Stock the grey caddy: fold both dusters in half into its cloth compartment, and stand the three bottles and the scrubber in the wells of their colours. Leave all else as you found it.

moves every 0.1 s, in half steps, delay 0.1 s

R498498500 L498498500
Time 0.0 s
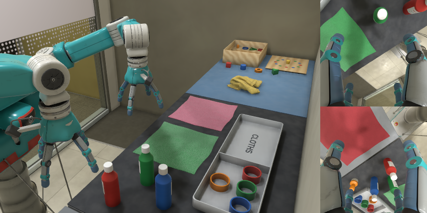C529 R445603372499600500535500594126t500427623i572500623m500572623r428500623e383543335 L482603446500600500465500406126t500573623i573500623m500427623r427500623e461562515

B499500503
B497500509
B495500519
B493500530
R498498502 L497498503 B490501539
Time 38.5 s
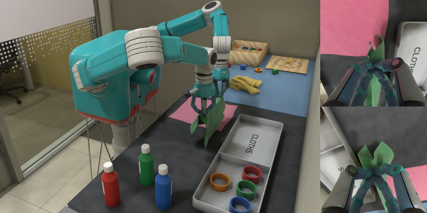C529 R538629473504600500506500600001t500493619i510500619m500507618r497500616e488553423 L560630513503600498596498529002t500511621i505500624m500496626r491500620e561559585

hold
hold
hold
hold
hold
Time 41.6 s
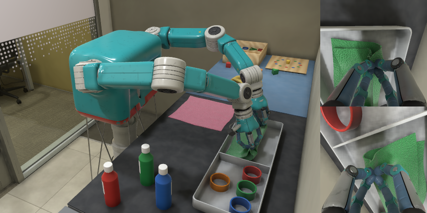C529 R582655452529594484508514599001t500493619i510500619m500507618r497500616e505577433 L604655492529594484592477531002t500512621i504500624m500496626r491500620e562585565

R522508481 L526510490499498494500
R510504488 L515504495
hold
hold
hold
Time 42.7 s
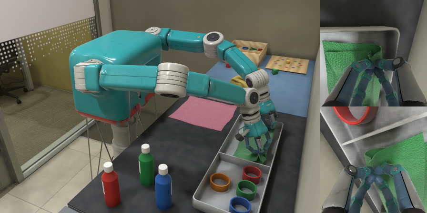C529 R588657448532593482509516598008t500489621i512500620m500510619r494500617e507581436 L610657489533593483591474531006t500513620i507500621m500493623r490500620e560590560

Rt500494501i508500502m500509502 L498498500t500506501i511500501m500489500r491500502
R498498500t500499500i502500501m500503501r497500501 Lt500501500i504500501m500496500r497500500
Rm500499500
Ri499500500 L498498498r501500500
R498498500500500498500 Li499500500
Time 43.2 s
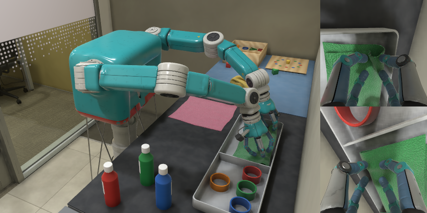C529 R588657448532593482509516598033t500477623i523500624m500523624r477500623e507580435 L611657489533593483591473532033t500523623i523500623m500477623r477500623e560589560

R498494500500500500500t500494500i506500500m500506500r493500500 L496492501t500507500i507500500m500493500r493500500
R493480504502500502500t500490500i510500500m500510500r490500500 L493480504500500502500t500510500i510500500m500490500r490500500
R486462509503500505500 L488464509503500505500
R477444515504498509500 L477446515504500509500i505500500
R469438527507496513500t500499500 L469438527507500511500
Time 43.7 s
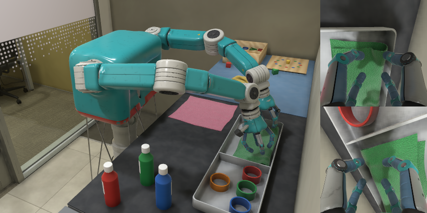C529 R586651449530594483508515599050t500468623i531500624m500531624r469500623e506578434 L609651490530594484592476531050t500532623i532500623m500468623r468500623e560587561

R459452546505496513500 L459450546507502511500
R452470560503494512500 L452470562505502511500e517448566
R447482573502492510500 L449484573505502511500e515454575
R444490578504490509500 L446490578506502509500
R442494581504490509500 L444494580506502509500
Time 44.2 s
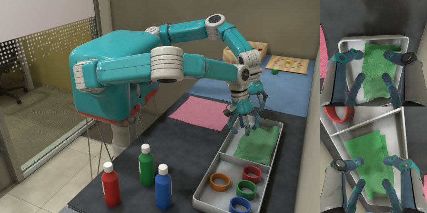C529 R573642464521597489501512599052t500467623i533500624m500533624r468500623e503568434 L597642505521597489594483529052t500533623i533500623m500467623r467500623e564573576

R444494580502490510500e503476524 L446492580504502509500
R445494582502490510500 L447494582504502509500
R444494580504492509500 L445494582506502509500
R442494581504490509500 L444494580506500509500
R442492581504490507500 L446492578504500509500
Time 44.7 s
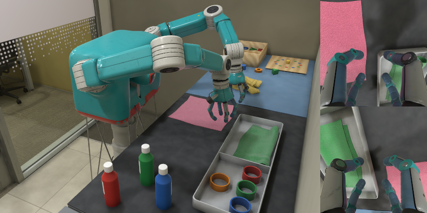C529 R558641486513599493491508599052t500467623i533500624m500533624r468500623e504563440 L582641528513599493596489527052t500533623i533500623m500467623r467500623e565566598

R444494580504490507500 L446492580504502509500
R444494580504490509500 L446494580506502509500
R442494581504490509500 L446494580506502507500
R444494578504490509500 L446494578504502507500
R447494575504490507500 L447494575504502509500e470488568
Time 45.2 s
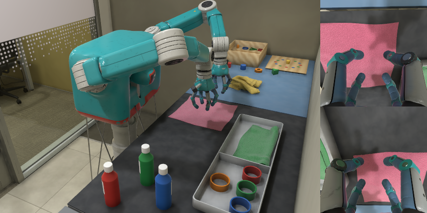C529 R543639508505600497481504598052t500467623i533500624m500533624r468500623e506560450 L567639550506600497597495525052t500533623i533500623m500467623r467500623e560563618

R453496566504492507500 L455494565504502507500
R465496547503494505500 L467496546503500505500
R480496529 L480498529503500503500
R490498512 L490498512
hold
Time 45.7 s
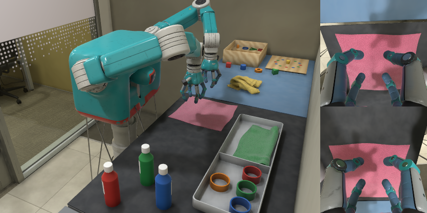C529 R533638522501600499475501597052t500467623i533500624m500533624r468500623e508559459 L558638563501600499597499525052t500533623i533500623m500467623r467500623e554561632

hold
hold
R500512502 L500512500
R500530502 L500530500
R503552503500500502500 L500552500500500502500
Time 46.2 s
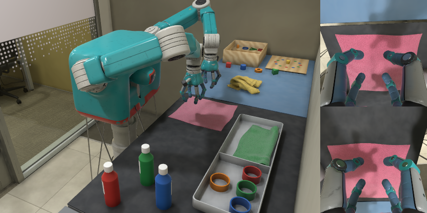C529 R533640522501600500476501597052t500467623i533500624m500533624r468500623e508560459 L558640563501600499597499524052t500533623i533500623m500467623r467500623e554562632

R503568503 L500566502
R503576505 L502574500500502500500
R503574503 L502572500e521534475
R502564502502500500500 L500562500500500500500e518530478
R500550502 L498548500e513522483
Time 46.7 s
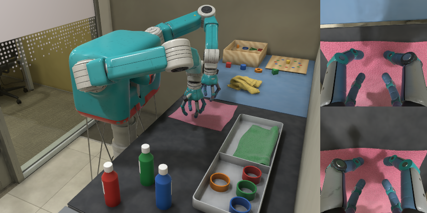C529 R534659523500600500475500597052t500467623i533500624m500533624r468500623e512571462 L559659563500600500597500524052t500533623i533500623m500467623r467500623e559570627

R498532502 L498532502500500500500e508518488
R498516500 L498516502
R500506500 L498506502
hold
R500506500
hold
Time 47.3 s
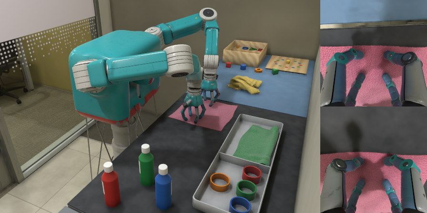C529 R535665523500600501476499597052t500467623i533500623m500533623r468500623e513576463 L559665563500600500597500524052t500533623i533500623m500467623r467500623e561574625

Rt500505500i496500500m500495500r504500500 Lt500496500i496500500m500503500r504500500
R500508500i495500500m500494500r505500500 L500508502t500495500i495500500m500504500
Rt500506500
R500510500t500506500i495500500m500496500r506500500 L500510502t500499500m500504500r505500500
Rt500506499i499500499m500498499r506500499 Li499500500m500505500
R500512500t500502499i499500500r506500500 L500512502
Rr506500500 Lm500505500r501500500
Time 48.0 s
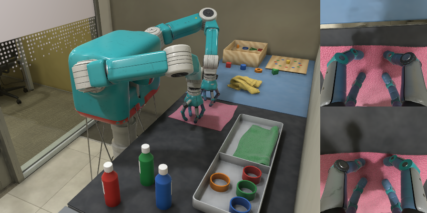C529 R535665523500600501476499597049t500470624i533500623m500533624r474500623e513576463 L559664563500600500597500524050t500533624i533500623m500469623r468500623e561574625

R500512500i499500500m500499500r505500500 Lt500497499i497500499m500503499r503500499
Rt500501500r507500500 Lt500494498i492500498m500508498r508500498
Rt500504499i495500499m500495499r506500498 Lt500490497i487500496m500514496r513500496
Rt500507498i490500498m500490497r511500496
Rt500509497i486500496m500487496r514500494
Ri486500497 Lt500493498i495500499m500514496r505500499
Rt500506498m500493498 Lr503500500
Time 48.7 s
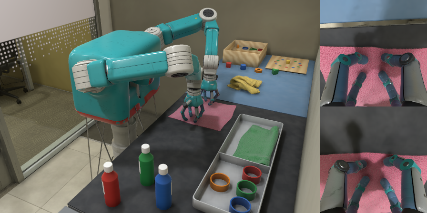C529 R534665523500600501476499597037t500475622i531500622m500525621r483500621e513576464 L558665563499600500597501524043t500527622i521500620m500470622r479500620e561574625

Ri491500498r503500499 Lt500495499m500513497r503500500
Rt500505499i494500499m500497500 Lt500496500i498500500
Rt500505499r501500500 Lt500496500i498500500m500506499r503500500
R501504506502500500500t500505499i497500500r501500500 Lt500496500i497500500m500504500
Rt500506499m500498500r502500500 L494504501t500496500m500503500r503500500
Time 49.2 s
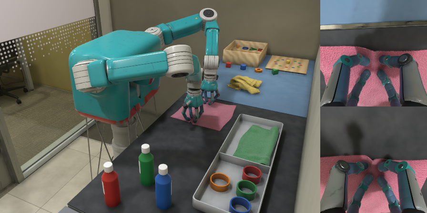C529 R535666522500600500476500597027t500478621i520500620m500518620r490500618e513576464 L559665563501600500597499524025t500522621i518500619m500483619r483500620e561574625

Ri498500500 Lt500495499i497500499m500503499
Rr502500500 Lm500503499r503500499
Rt500506499i498500499m500498499r502500500 Lt500494499i498500500
L494504501
Rt500506499i498500500r502500500 Lm500501500
R497504507m500498500 Lt500494498i498500500m500502500r502500500
Rt500506498i498500500 Lt500493498
Rt500507498r502500499
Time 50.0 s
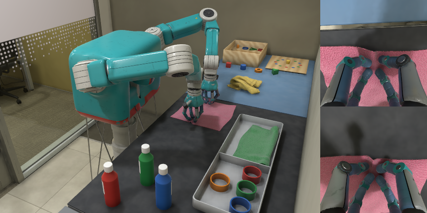C529 R535665522500600499477501597021t500480622i515500619m500514619r493500619e513575464 L560665563501600500597499524018t500521621i513500619m500489619r488500619e561574625

Rt500510497i495500498m500495498r505500497 Lt500491497i495500498m500505498r505500498
R497502505t500518492i484500491m500484491r516500489 Lt500483492i484500490m500516490r516500490
R497500505t500524485i474500481m500474481r524500479 L494500501t500476485i474500480m500525480r525500480
R498486502t500519488i476500483m500477483r522500482 L496486501t500480488m500523482r523500482
R498468500i476500483r522500482 L498468500i478500484m500521484r522500484
R498442500 L498442500
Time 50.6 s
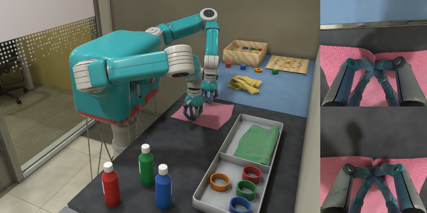C529 R535665523500600501476499597002t500491618i510500617m500506616r499500615e513575464 L559664563500600500597500524002t500511618i507500616m500496615r494500616e561574625

R498422500t500517488i476500482m500479484r523500481 L500422498t500482488i477500483m500521483r522500483
R500410500t500518488i475500481m500478483r523500480 L500410500t500481487i477500481m500522482r523500481
R500406500 L500408498
R501410494i474500479m500477482 L500412492i476500481e480458504
R504422481t500518487i473500479r523500479 L503422479
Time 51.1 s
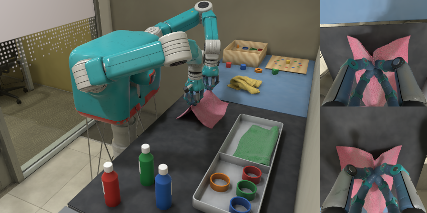C529 R535644523500600501476499597002t500492619i511500619m500507617r501500616e510563460 L559644563500600500597500524001t500511619i507500617m500496616r494500617e556564630

R510444455500498498500m500476482 L508444453500500498500
R517466429497498497500 L515464429499498496500t500480487
R521480411497498497500r523500478 L518478414497496497500
R521486403497498497500t500519486i472500478m500476481 L518486406497498497500t500480486m500522481
R523488401497498497500 L519488403497498497500m500523481r524500481
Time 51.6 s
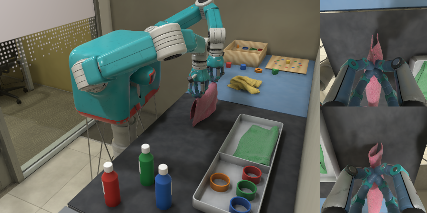C529 R539630508502600499475501597001t500493619i510500619m500507617r501500617e504556448 L562630548502600499597499525001t500511620i507500618m500496617r494500617e558558619

R522490399497498497500 L519488401497498495500i475500480e512494407
R523490401497498497500i472500477m500475481r524500477 L519488401497498495500e507496410
R523490403497498495500 L520490405497496495500r524500480e503502413
R527500412496498493500 L523500413495498495500t500479485
R532514423494498493500m500475480 L528514424494498493500m500523480
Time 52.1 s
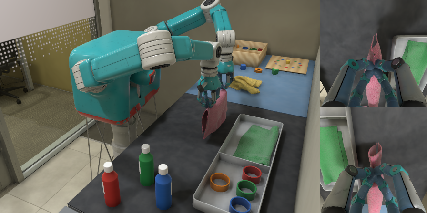C529 R546628480506600497473504596001t500493619i510500619m500507617r501500617e495557430 L568627521505600497596496527001t500511620i507500618m500496617r494500617e561557593

R540536442494498491500 L536536443494498491500i475500479
R546556459493500489500 L544556459493500487500
R549566471493500487500 L548566469493500487500
R551566472493500485500 L549568473491500488500
R551558472493500487500e521534512 L551560472491500488500
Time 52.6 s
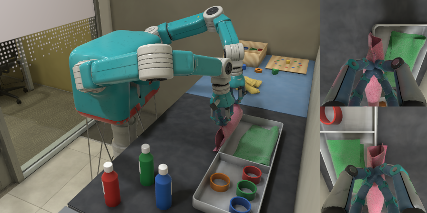C529 R557639465515599492472511595001t500493619i510500619m500507618r501500617e496564425 L579638505514599492595489529001t500511620i507500618m500496617r494500617e563566579

R551548472493500489500e522532516 L553550472493500487500
R553536472493500489500e520532514 L553536472493500489500
R555528469495500489500e518528515 L553528470496500491500
R555522469496500491500e516528515 L555522469496500491500
R555520471494500491500 L555522469493500489500
